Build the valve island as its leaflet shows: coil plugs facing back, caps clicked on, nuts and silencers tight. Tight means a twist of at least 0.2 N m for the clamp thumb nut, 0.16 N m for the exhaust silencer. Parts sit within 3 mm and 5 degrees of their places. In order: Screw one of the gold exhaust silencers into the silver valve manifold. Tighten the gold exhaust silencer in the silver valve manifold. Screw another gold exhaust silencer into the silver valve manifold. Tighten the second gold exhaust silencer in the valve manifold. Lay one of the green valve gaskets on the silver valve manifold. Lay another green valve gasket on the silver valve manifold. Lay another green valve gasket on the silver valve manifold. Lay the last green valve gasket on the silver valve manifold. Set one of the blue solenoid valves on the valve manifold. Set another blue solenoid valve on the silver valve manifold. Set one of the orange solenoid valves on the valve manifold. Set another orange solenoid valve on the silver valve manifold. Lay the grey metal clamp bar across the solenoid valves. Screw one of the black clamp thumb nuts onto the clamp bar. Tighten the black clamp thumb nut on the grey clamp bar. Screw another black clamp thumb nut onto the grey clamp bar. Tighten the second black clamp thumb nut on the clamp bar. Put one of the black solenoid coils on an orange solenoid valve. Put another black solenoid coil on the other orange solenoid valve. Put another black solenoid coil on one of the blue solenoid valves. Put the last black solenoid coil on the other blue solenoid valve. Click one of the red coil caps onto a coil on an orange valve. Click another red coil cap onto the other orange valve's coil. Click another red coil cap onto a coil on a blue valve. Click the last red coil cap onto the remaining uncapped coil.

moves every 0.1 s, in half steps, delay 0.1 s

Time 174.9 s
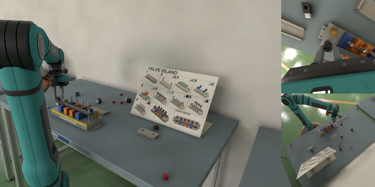C518 R386594508500600500600500503026

R498500500500586500500
R498500500500616500500
R498500500500638500500
R498500500500646500500
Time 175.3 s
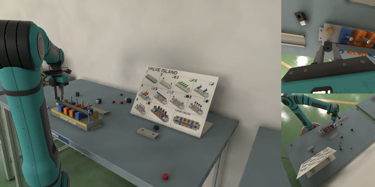C518 R386594508500600500590500457026

R498500500500650500500
R498500500500650500500
R498500500500650500500
R498500500500650500500
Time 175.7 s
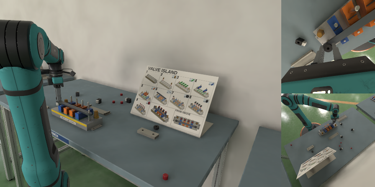C518 R386594508500600500530500405026

R498500500500652500500
R498500500500652500500
R498500498500652500500
R498500498500650500500
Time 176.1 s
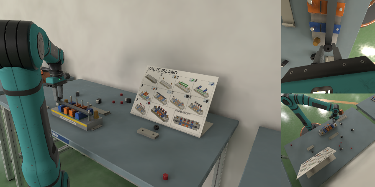C518 R386594508500600500450500414026

R498500498500650500500
R498500498500650500500
R498500498500652500500
R498500498500652500500
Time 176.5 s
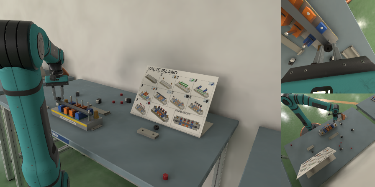C518 R386594508500600500402500479026

R498500498500652500500
R498500498500650500500
R498500498500650500500
R498500498500650500500
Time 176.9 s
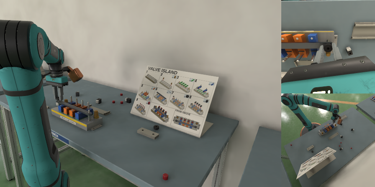C518 R386594508500600500419500559026

R498500500500652500500
R498500500500652500500
R498500500500652500500
R498500500500650500500
